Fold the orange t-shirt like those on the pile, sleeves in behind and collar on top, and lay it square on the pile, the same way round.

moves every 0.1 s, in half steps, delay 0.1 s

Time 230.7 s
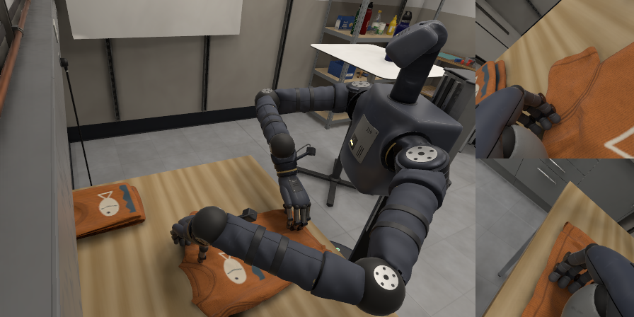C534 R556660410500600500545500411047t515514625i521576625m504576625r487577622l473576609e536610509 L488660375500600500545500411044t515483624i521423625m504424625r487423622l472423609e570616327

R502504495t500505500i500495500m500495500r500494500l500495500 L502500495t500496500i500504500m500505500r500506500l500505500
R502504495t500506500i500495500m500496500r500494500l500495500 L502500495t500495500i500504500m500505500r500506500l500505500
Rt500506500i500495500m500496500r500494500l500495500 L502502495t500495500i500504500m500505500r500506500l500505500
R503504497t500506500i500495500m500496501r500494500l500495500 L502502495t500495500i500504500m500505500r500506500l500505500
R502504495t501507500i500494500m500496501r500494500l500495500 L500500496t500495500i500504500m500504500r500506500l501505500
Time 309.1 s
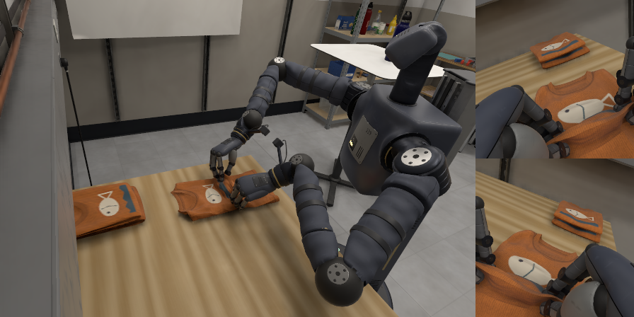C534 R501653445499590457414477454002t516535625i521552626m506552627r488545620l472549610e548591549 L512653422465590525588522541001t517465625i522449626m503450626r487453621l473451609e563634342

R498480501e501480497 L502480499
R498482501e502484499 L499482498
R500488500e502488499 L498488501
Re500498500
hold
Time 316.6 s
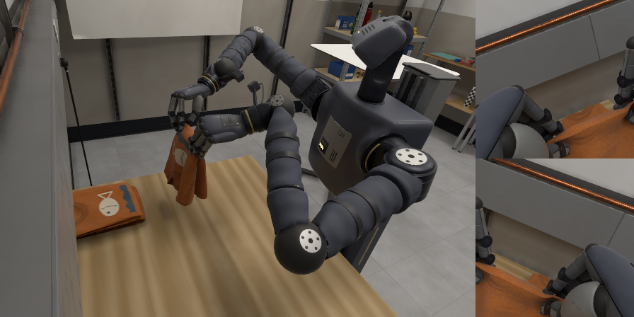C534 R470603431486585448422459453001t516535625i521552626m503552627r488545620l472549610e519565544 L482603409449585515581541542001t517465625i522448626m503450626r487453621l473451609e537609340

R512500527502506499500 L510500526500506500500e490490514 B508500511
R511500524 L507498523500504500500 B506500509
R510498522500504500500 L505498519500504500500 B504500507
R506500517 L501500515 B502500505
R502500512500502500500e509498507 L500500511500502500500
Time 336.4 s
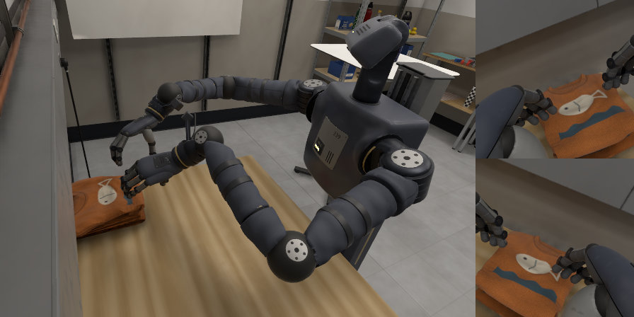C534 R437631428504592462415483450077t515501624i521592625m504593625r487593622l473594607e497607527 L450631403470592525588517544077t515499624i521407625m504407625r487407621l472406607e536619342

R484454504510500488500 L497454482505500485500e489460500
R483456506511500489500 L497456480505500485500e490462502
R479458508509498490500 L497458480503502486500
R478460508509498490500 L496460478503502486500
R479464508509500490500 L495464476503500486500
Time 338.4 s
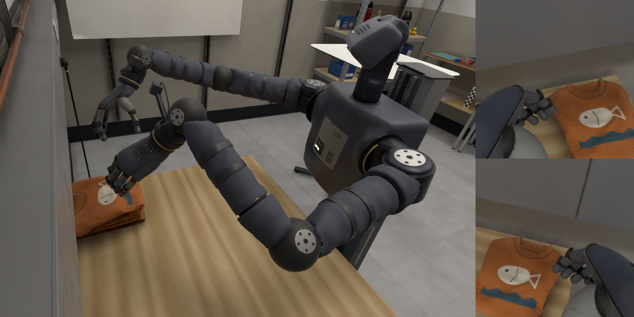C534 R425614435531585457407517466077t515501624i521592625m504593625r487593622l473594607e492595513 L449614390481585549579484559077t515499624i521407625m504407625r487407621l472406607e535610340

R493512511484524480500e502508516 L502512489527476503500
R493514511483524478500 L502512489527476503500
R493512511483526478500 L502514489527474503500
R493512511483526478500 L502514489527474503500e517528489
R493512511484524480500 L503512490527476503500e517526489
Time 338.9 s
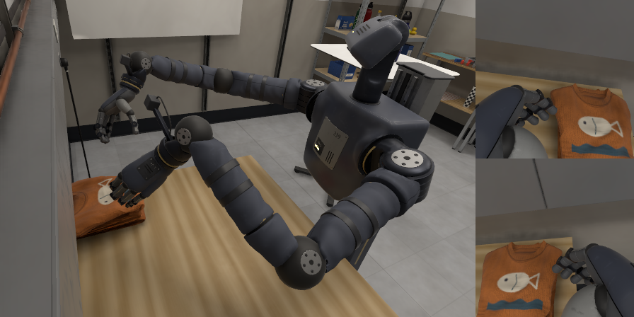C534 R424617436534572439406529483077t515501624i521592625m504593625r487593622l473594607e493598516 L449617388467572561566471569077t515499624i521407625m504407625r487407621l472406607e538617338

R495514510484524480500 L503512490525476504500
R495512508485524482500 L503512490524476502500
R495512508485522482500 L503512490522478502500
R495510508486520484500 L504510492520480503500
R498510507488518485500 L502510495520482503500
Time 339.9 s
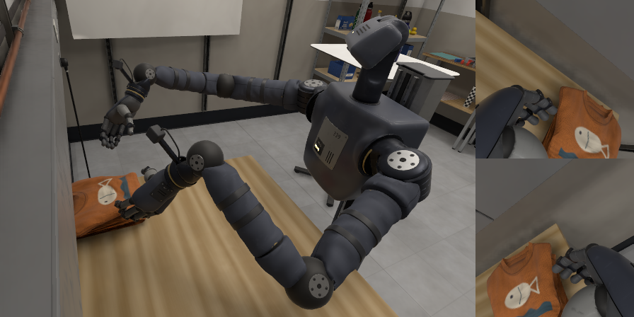C534 R421621439525548416415552504077t515501624i521592625m504593625r487593622l473594607e496605523 L449621384443547567544448574077t515499624i521407625m504407625r487407621l472406607e545629336

hold
L500500500l501501501
Lt516491502i501491499m500496500r500499500
Lt545466495i502477493m500485500r500491499l499498499
Lt556440478i504462482m500464495r498472494l495488494
Lt536424459i505463477m500448480r497464487l491479487
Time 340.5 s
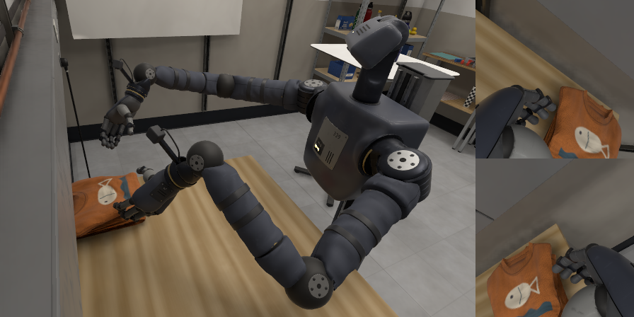C534 R421621439525548416415552504077t515501624i521592625m504593625r487593622l473594607e496605524 L449621384443548567544448574075t535489626i522397623m504401626r487404621l473407608e545629336

Lt499429456i503477483m500459478r496463479l490476483
Lr497477483l492481483
Lt482479486i501494494m500493492r498488490
Lt490494498r499496496
Ri500501500 Lt495497500r500498498l498496495
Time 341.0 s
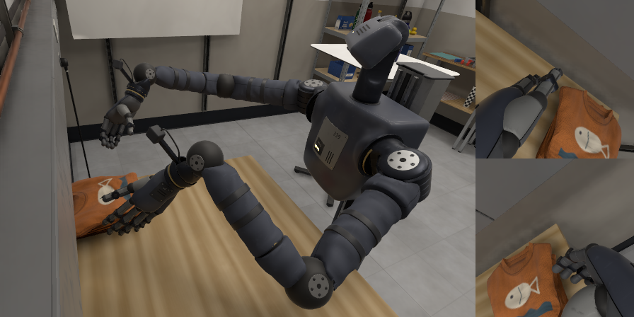C534 R421621439525548416415552504077t515501624i521592625m504593625r487593622l473594607e496605524 L449621384443548567544448574030t561399576i526359600m504348604r483357599l462381590e545629336

Rt516508502i500509499m500504501 Lr500499499l499497496
Rt545534495i502520495m500517500r499510499l499503499
Rt555560478i504536483m500538493r498520496l496508496 Ll500498497
Rt536577459i504534480m500545485r496540485l491520487 Lt500499499
Rt499571456i503527480m500536482r496536482l489526479
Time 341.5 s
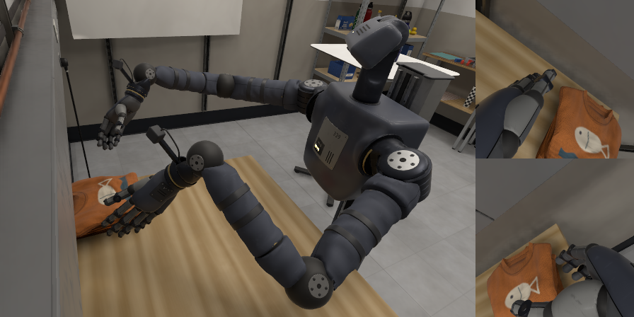C534 R421621439525548416415552504067t560531620i523614619m504613625r486604621l471597606e496605523 L449621384443548567544448574030t555397575i527356597m504346602r482355597l461380588e545629336

Rt484545470i502515487m500517488r497526482l492519484
Ri501508492m500510490r499513488 Lt498499500
Rt490506497m500507493l498503497 Lt496499500
R499502498t494503499l499501498 L496502500
R487518483497502499500l500500499 L478518499502498499500t501500500
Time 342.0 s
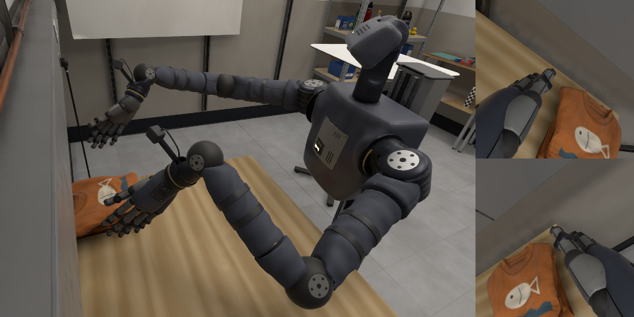C534 R421621439525548416415552504030t559602575i526643597m504652604r482645598l461620589e496605523 L449621384443548567544448574029t554395574i527356597m504346602r482355597l461379588e545629336

R474536465497504499500l499502497 L459534498503496501500t503501500
R469544458499504498500 L448544498503496501500
R472542459499504498500 L449540500504496500500
R477536462497506499500l500501499 L456532503503494501500
R482532464497506499500 L460528506503494501500e485500523
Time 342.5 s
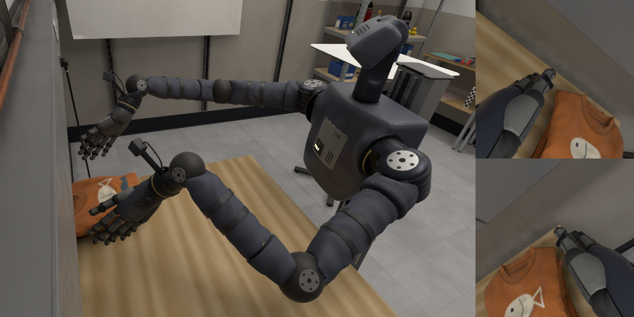C534 R415629431524546415416553505030t555604574i526643597m504654602r482645597l460622586e493608514 L438629384441546567542447573029t555396574i527356597m504346602r482355597l461379588e542631341

R485528465497506499500 L462526508503494501500e486498520
R487524464497506499500 L464524507503494501500
R491522465497506497500 L467520510503494501500
R494518468 L471514513503496503500
R498514471497504499500 L474510516503496501500
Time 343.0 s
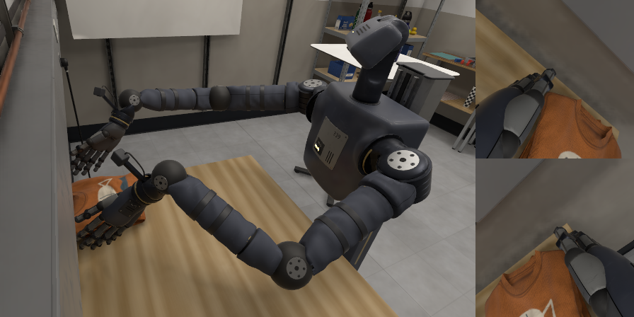C534 R411636422521543412417555508030t555604574i526643597m504654602r482645597l460623585e492611504 L428636386438544565539445574029t555396574i527356597m504346602r482355597l461379588e538631347

R500508472497506499500 L477508517503494501500
R503504480 L485504516
R506498487 L492500512
R507496489e501494502 L495498508
R507496489e498492501 L495498510
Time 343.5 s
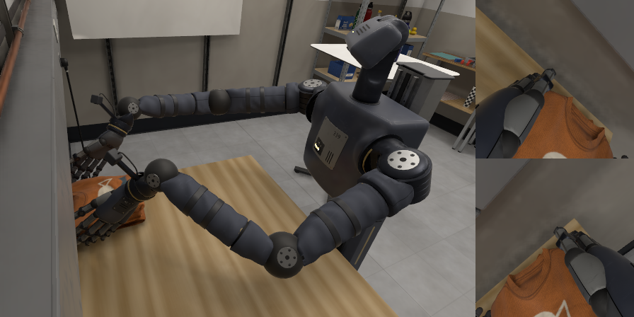C534 R411638416518542411418556509030t555604574i526643597m504654602r482645597l460623585e491612500 L423638390435542564537444574029t555396574i527356597m504346602r482355597l461379588e535631353

R505496490 L495498510500498500500
R505498490 L495498510
R507498489500502500500 L493498511
R507498489 L495498510
R505498492 L495496510
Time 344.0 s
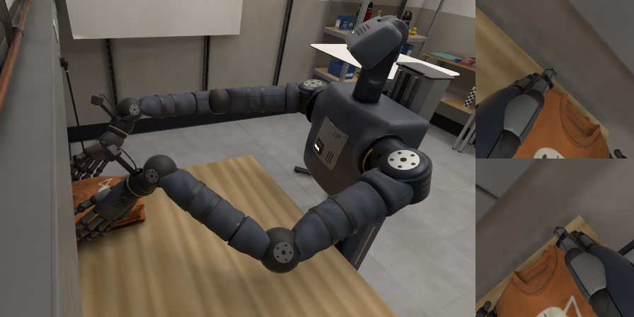C534 R413638412518542411418556510030t555604574i526643597m504654602r482645597l460623585e491611500 L421637393435542563537444574029t555396574i527356597m504346602r482355597l461379588e533630355

R507498489 L495498510
R507498489 L495498510
R505498490 L495498510500498500500
R505496490 L495498510
R505496490500502500500 L495498510
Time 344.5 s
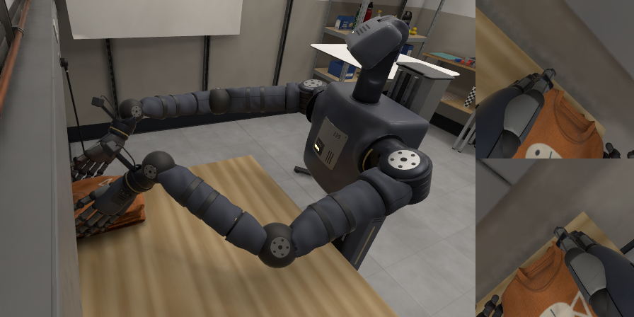C534 R414637410517542411418556510030t555604574i526643597m504654602r482645597l460623585e491610499 L420637396434542563536444575029t555396574i527356597m504346602r482355597l461379588e532629358

R504498492
L499500503
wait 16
Lr500501501
hold
hold
R500502500 L500502500
R502504499 L500506500
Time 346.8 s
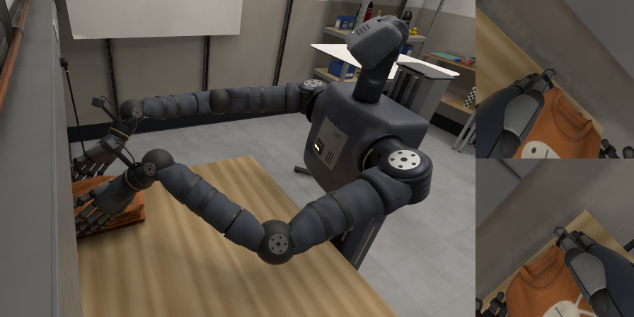C534 R415637408517542411418556511030t555604574i526643597m504654602r482645597l460623585e491610499 L419637397434542563536444575029t555396574i527356597m504346602r483355597l461379588e531629359

R502506499 L500508500
R500508500 L500508500r499500501
R500508500 L500510500
R499508498 L498510501r498501501
R500508500 L498508501r499503503
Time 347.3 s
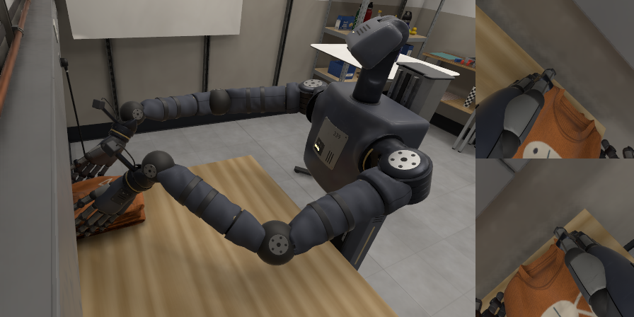C534 R415638408517542411418556511030t555604574i526643597m504654602r482645597l460623585e491611498 L419638397434542563536444575030t555396574i527356597m505346601r483354597l461379588e532630359

R502508499 L501508502m500501501
R502508499 L501508502r499500499
R502508499 L501508502r499500499
R500508500m500499501 L499508503
R500506500 L500508500
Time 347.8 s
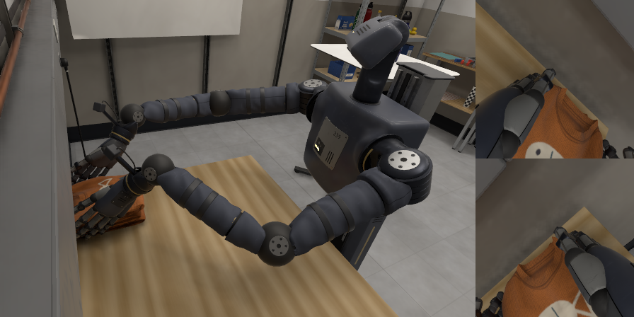C534 R415640408516542411418556511030t555604574i526643596m505654601r483645597l460623585e491612498 L419640397434542562536445575030t555396574i527356597m505346601r482356597l461379588e532631359

R499506503m499499501 L501504497m498501501
R496504506r499500500 L504502492r501500500
R493502509m498499501r498500500 L503500490
R493500511 L505500490
R495498510 L505498490
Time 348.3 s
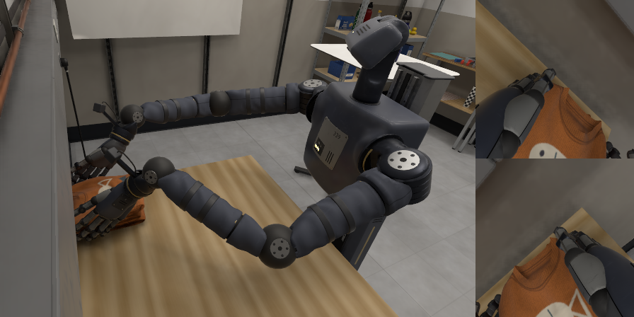C534 R414641409516542411418556511029t555604574i526643596m504653602r483645598l460623585e491613499 L420641396434542563536444575029t555396574i527356597m504347602r482356597l461379588e533631358

R496498512m501500500 L507498489m501500500e505496485
R493498511r501500500 L505498490
R493498511 L505498490
R495500510 L505500492
R495498510 L507500489
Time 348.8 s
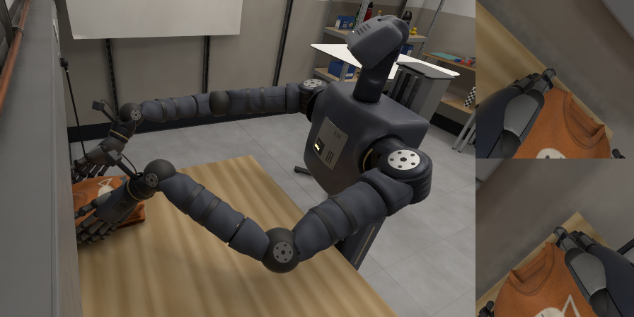C534 R413641412517542411418556511029t555604574i526643596m505653602r482645598l460623585e491612499 L421641393434542563536444575029t555396574i527356597m505347602r483356597l461379588e534631356

R495498510 L505498490
R493498511 L505498492
R493500511 L505498492
R495500510 L505500492
hold
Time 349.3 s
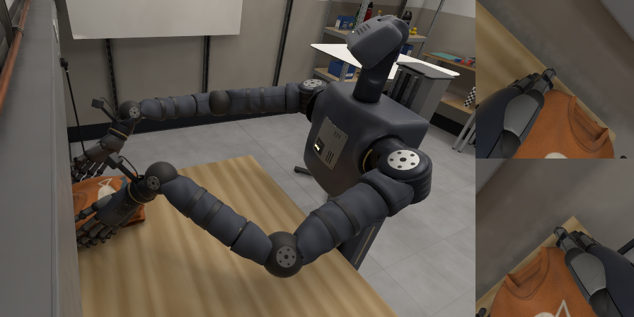C534 R411641415517542411418556511029t555604574i526643596m505653602r483645597l460623585e491612500 L422641391434542563536444575029t555396574i527356597m505347602r483356597l461379588e535632354

L501500497
hold
hold
hold
R496492512 L509492490
R491484527 L516484481
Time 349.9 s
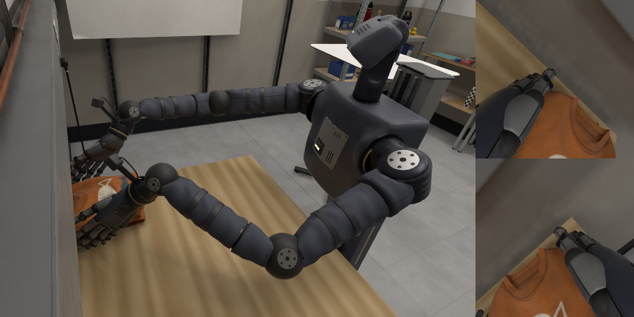C534 R411641416517542411418556511029t555604574i526643596m505653602r483645597l460623585e492612500 L423641390434542563536444575029t555396574i527356597m505347602r483356597l461379588e536632353

R489478534 L521480475
R490478531 L521480477
R488480532 L521482475
R490484529 L518484478
R494490517 L511490485
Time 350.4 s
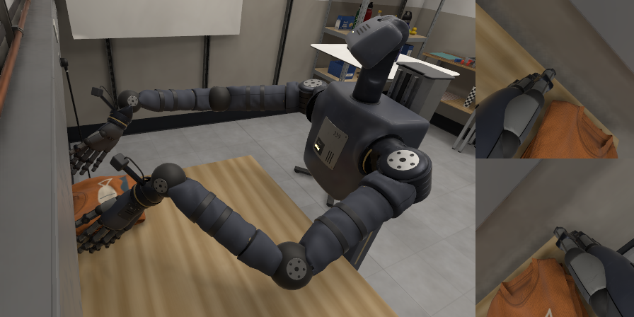C534 R408636424516542411418556511029t555604574i526643596m505653602r483645597l460623585e491610503 L428636383434542563536444575029t555396574i527356597m505347602r483356597l461379588e539632347

hold
R500498500 L500500500
hold
R501500497 L497500503
R508500476 L485498518
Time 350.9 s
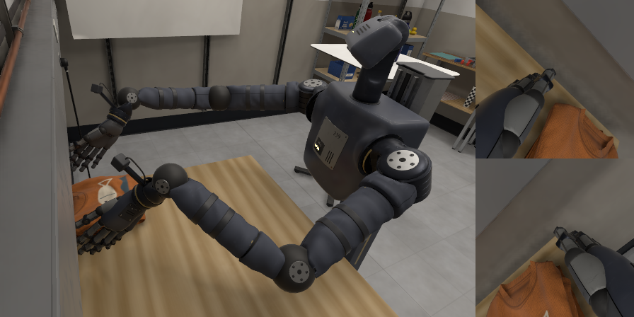C534 R407635426517542411418556511029t555604574i526643596m505653602r483645597l460623585e491610504 L429635382434542563536444575029t555396574i527356597m505347602r483356597l461379588e540632346

R515500454e496492484 L473498536500498500500
R519498442500502500500 L466498547
R518498444 L467498544500496500500
R515498460500502500500 L478498532
R511500477 L488500519
